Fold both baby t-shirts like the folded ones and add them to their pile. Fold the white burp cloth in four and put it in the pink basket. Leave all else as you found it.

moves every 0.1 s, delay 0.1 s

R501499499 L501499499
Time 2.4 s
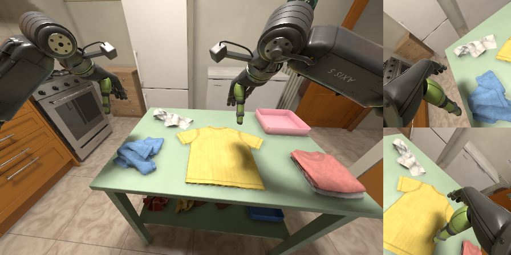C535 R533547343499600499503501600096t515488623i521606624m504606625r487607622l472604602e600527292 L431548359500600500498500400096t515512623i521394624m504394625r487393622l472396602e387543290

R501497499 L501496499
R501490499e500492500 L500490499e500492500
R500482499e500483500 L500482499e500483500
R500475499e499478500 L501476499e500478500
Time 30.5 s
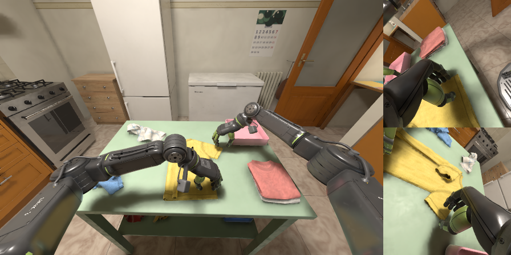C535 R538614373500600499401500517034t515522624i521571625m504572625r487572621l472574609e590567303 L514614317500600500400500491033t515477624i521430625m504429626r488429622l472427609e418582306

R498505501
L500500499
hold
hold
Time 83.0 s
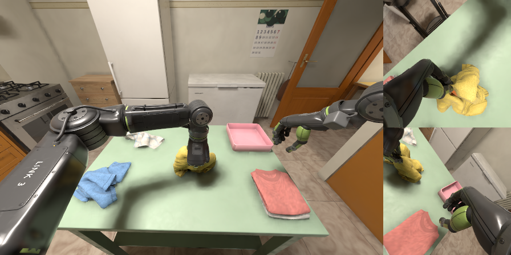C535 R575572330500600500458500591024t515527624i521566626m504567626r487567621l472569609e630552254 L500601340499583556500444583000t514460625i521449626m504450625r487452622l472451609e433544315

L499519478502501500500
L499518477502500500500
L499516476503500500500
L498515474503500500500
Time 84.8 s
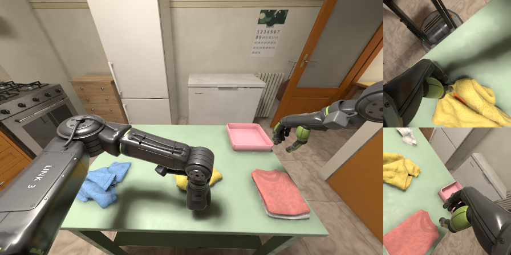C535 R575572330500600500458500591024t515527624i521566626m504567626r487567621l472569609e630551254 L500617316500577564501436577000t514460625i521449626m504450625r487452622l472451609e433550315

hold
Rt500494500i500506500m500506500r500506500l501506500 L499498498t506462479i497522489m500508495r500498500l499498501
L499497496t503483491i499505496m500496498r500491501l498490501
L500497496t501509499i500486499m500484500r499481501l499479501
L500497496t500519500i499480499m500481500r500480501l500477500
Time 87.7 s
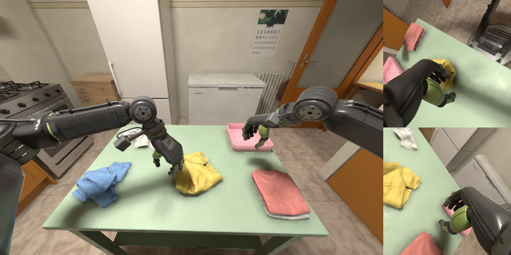C535 R555581344500600499458501591036t515522624i521572626m504573626r487573621l473575609e623552273 L475593324472595511409470529036t515479624i521427625m504428625r487427622l472425609e399545301

R487505507 L493499511498482497500
R487505507501500500500 L495499511500482497500
R486505507 L495499510501482496500
R486505507 L496499510502482495500e491498492
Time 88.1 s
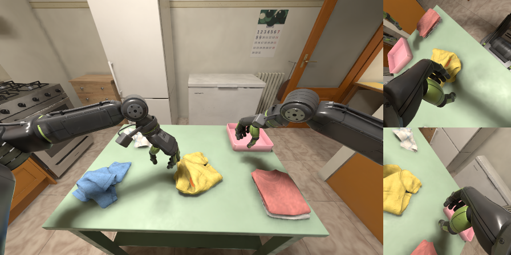C535 R550583347500600500458500591036t515522624i521572626m504573626r487573621l473575609e620552278 L472593329476597502403476505036t515479624i521427625m504428625r487427622l472425609e395547298

R486505507 L496499510502482495500
R485506507 L496498510502483496500
R485506508 L496499511502483496500
R485506508 L497500511502482496500
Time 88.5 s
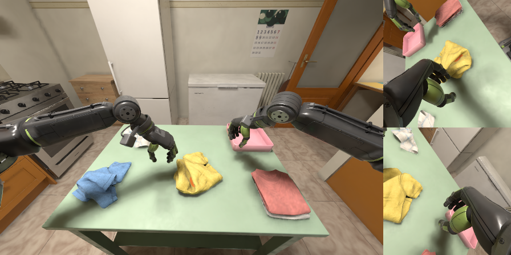C535 R544586351500600500458500591036t515522624i521572626m504573626r487573621l473575609e616553284 L471593334482598499404482478036t515479624i521427625m504428625r487427622l472425609e391546295

R485505509 L497500511502482496500
R484506509 L497500511502482496500
R484506508 L498500511502483496500
R484507508e489500511 L498501511502482496500
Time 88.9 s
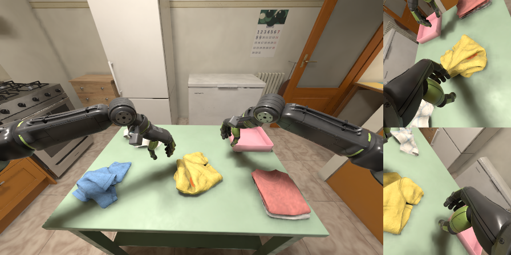C535 R537589355500600500458500591036t515522624i521572626m504573626r487573621l473575609e611554289 L470593339489599497413489453036t515479624i521427625m504428625r487427622l472425609e389547293

R483506509 L498501512503482496500
R483506509 L497501512503482496500
R483507509 L498502512502483496500e499500499
R483507509 L499502511502483496500e499498499
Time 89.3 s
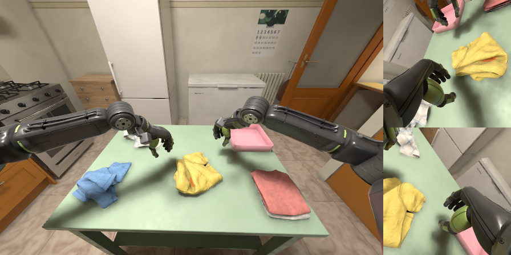C535 R530593359501600500458500591036t515522624i521572626m504573626r487573621l473575609e605555294 L469594344495600498428496431036t515479624i521427625m504428625r487427622l472425609e388548292

R486505507 L499501509502486496500
R490503504 L499501506501490497500
R496501502 L500500503501495499500
L501499501501498500500
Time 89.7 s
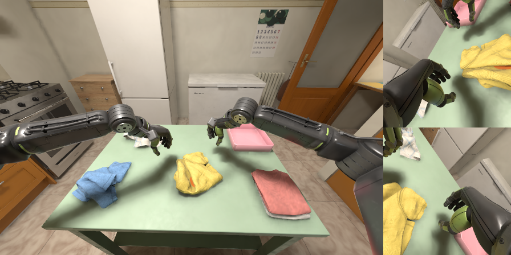C535 R525595362501600500458500591036t515522624i521572626m504573626r487573621l473575609e600556298 L469595348501600500442500419036t515479624i521427625m504428625r487427622l472425609e388547291

R501499499
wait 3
R501499499
L501499498
R501499499
hold
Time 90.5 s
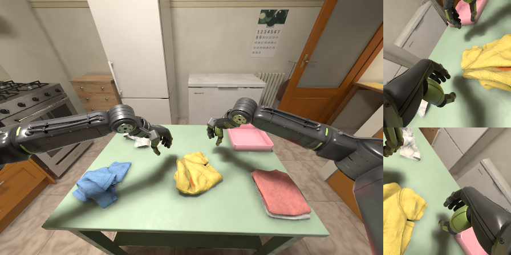C535 R525595362501600500458500591036t515522624i521572626m504573626r487573621l473575609e600556299 L469595348501600500442501418036t515479624i521427625m504428625r487427622l472425609e388547291

hold
R495503500
R489507500500502500500
R483514500500504501500
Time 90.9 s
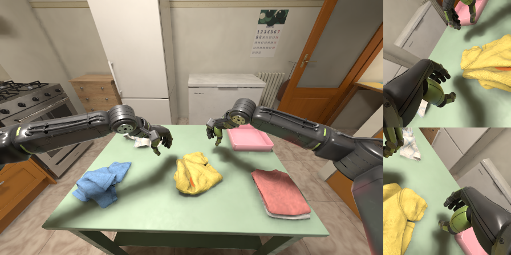C535 R523596363500600500459500591036t515522624i521572626m504573626r487573621l473575609e599556299 L469595348500600500442501418036t515479624i521427625m504428625r487427622l472425609e388547292

R479519500500505501500
R479522500500505500500e484508509
R481524500500505500500e483507509
R485526500500506500500e485512507
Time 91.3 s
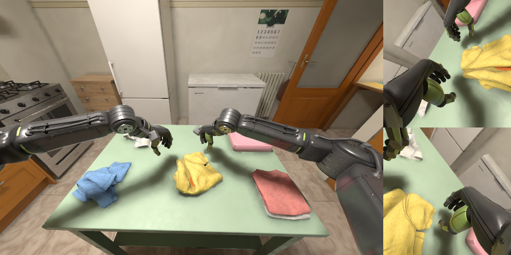C535 R515605363500600500465500594036t515522624i521572626m504573626r487573621l473575609e593560303 L469595348501600500442501418036t515479624i521427625m504428625r487427622l472425609e388547291

R488527499500506501500e487516505
R492522499500505501500e491512503
R496516499500503500500e493509502
R499508499500502500500
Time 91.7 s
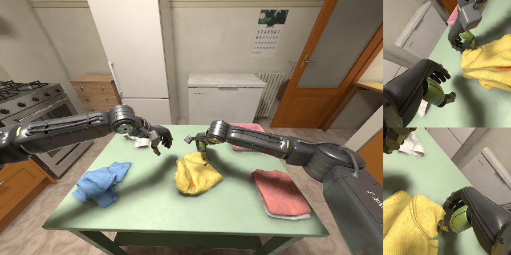C535 R510616363500600499473500596036t515522624i521572626m504573626r487573621l473575609e588565305 L469595348501600500442501418036t515479624i521427625m504428625r487427622l472425609e388547291

R500501499
R501499499501500500500
hold
hold
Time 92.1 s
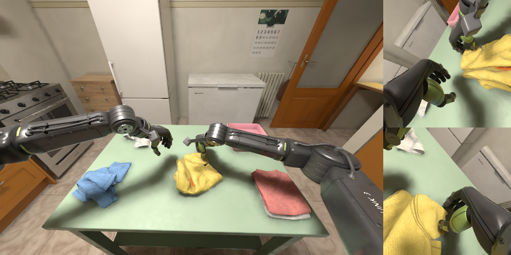C535 R510617363500600500474500597036t515522624i521572626m504573626r487573621l473575609e587566305 L469595348501600500442501418036t515479624i521427625m504428625r487427622l472425609e388547291

R500500499
R500504499
R501508499500501500500
R501507499
R501503499
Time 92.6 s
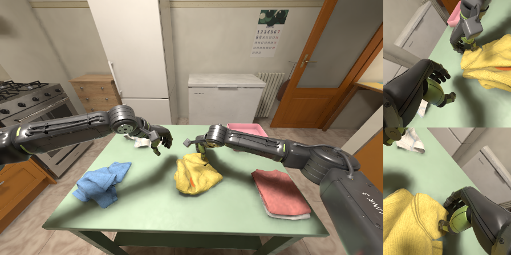C535 R510619363500600500474500597036t515522624i521572626m504573626r487573621l473575609e587568305 L469595348501600500442501418036t515479624i521427625m504428625r487427622l472425609e388547291

R500502499
R501502499
R501502499
R501502500
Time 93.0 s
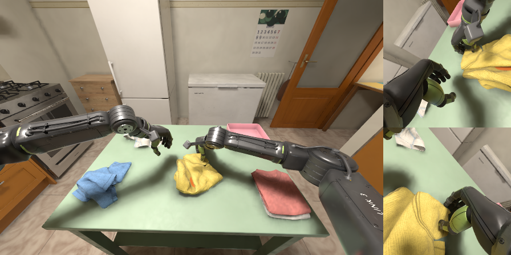C535 R510621363500600500475500597036t515522624i521572626m504573626r487573621l473575609e587569305 L469595348501600500442501418036t515479624i521427625m504428625r487427622l472425609e388547291

R500502499
R500502499
hold
R501501499
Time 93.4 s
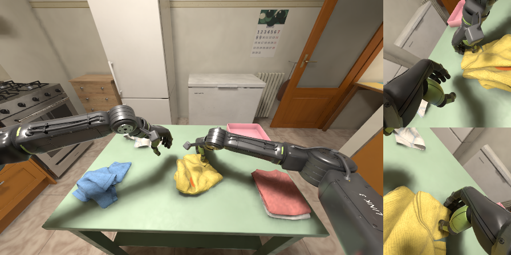C535 R510622363500600500475500597036t515522624i521572626m504573626r487573621l473575609e587569305 L469595348501600500442501418036t515479624i521427625m504428625r487427622l472425609e388547291

R501501499
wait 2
Rt500505500i500494500m500494500r500495500l500496500
R501502499
Ri500494500m500494500r500495500l500496500
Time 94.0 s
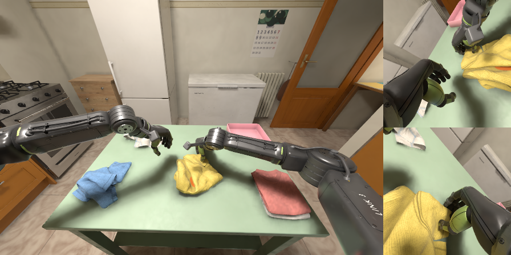C535 R510622363500600500475500597032t515523624i521569626m504570626r487571621l473573609e587569305 L469595348501600500442501418036t515479624i521427625m504428625r487427622l472425609e388547292

Rt500505500i500494500m500494500r500495500l500495500
Ri500494500m500494500r500495500
Rt500505500i500494500m500494500r500495500l500495500
R501502500500500500500t500505500i500494500m500494500r500495500l500495500
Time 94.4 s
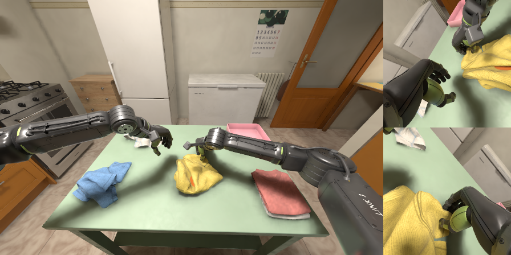C535 R510622363500600500475500597022t515526625i521562626m504563626r487565621l473567609e586569305 L469595349501600500442501418036t515479624i521427625m504428625r487427622l472425609e388547292

Rt500506500i500494500m500494500r500495500l500495500
Rt500506500i500493500m500494500r500495500l500495500
Rt501507499i500493499m500494499r500495500l500495500
R501502499t501507499i500493499m500494499r500495500l500495500
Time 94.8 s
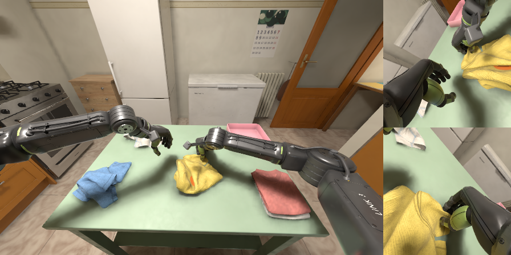C535 R510622363500600500475500597010t514530625i521555626m504555626r487559622l473561609e586569305 L469595349501600500442501418036t515479624i521427625m504428625r487427622l472425609e388547292

Rt501507500i500494499m500494500r500495500l500495500
Ri500495499m500495500r500495500l500495500
Rt500502499i500498499m500499499r500493500l500493500
Rt502519494i499489496m500494497r500494500l500493500
